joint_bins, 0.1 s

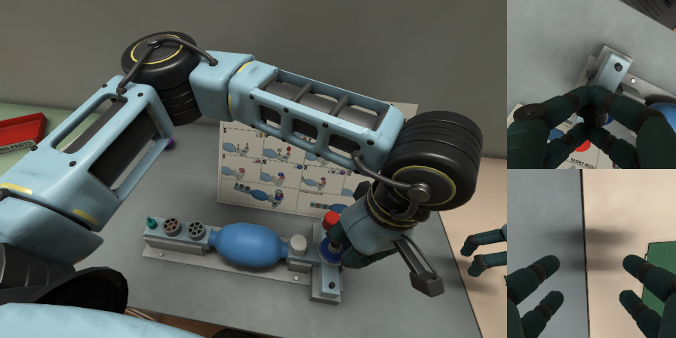R joints 95 69 -101 112 -90 84 -62, 439 -302 75, 0 0 -100, 24 -97 0, 54, tips 19 -35 131, 19 35 131, -19 34 131, -19 -35 131. L joints 97 10 -87 110 -84 91 -130, 325 -54 145, 3 -1 -100, -64 77 -2, 0, tips 19 4 131, 19 -6 132, -19 -8 128, -19 3 127. Torso joints 613. Base. Camera 123 30 528, 58 27 -77, 42 -91 0

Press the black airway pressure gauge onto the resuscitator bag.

128 128 128 128 128 128 128 124 128 128 128 128 128 128 128 128 128 128 128 128 128 126 127 125 127 127 147 1 128 127 127 128 129 127 128 129 126 128 128 127 128 128 128 128
